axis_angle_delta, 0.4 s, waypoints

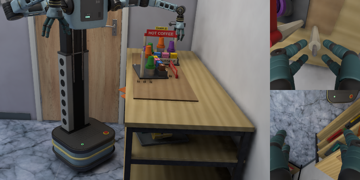R 319 -410 309, 0 0 -100, 0 100 0, 112, tips 19 -66 131, 19 66 131, -19 66 131, -19 -66 131. L 386 652 162, 0 0 -100, -85 53 0, 31, tips 19 23 131, 19 -23 131, -19 -23 131, -19 23 131. Base. Camera 1597 -1224 619, -61 70 -39, 74 67 6

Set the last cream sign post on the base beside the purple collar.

right position: 0.0 0.0 0.0; thumb: 0.0 0.0 0.0; index: 0.0 0.0 0.0; middle: 0.0 0.0 0.0; ring: 0.0 0.0 0.0
left position: 0.1 -0.1 0.1; rotation: 0.00 -0.98 0.21 0.1; gripper: 3.2; thumb: 0.0 0.0 0.1; index: 0.0 -0.1 0.0; middle: 0.0 -0.1 0.0; ring: 0.0 0.0 0.0
base: 0.0 0.0 0.0
